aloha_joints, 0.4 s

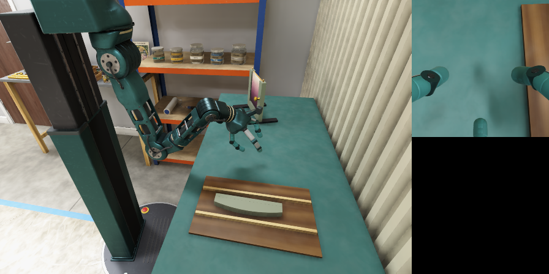R joints 11 7 131 36 -82 124, 521 -12 117, 55 -6 -83, -56 -76 -32, 81, tips 0 -49 152, 42 24 152, -43 25 152. Torso joints 613. Base. Camera 380 -716 637, -5 82 -57, 100 3 -4
[0.186, 0.130, 2.289, 0.625, -1.438, 2.169, 0.55, 0.000, -0.049, 0.152, 0.042, 0.024, 0.152, -0.043, 0.025, 0.152, 0.613, 0.000, 0.000, 0.000]

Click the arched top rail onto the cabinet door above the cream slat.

[0.451, 0.276, 2.144, 0.634, -1.650, 2.298, 0.55, 0.000, -0.049, 0.152, 0.042, 0.025, 0.152, -0.043, 0.025, 0.152, 0.613, 0.000, 0.000, 0.000]
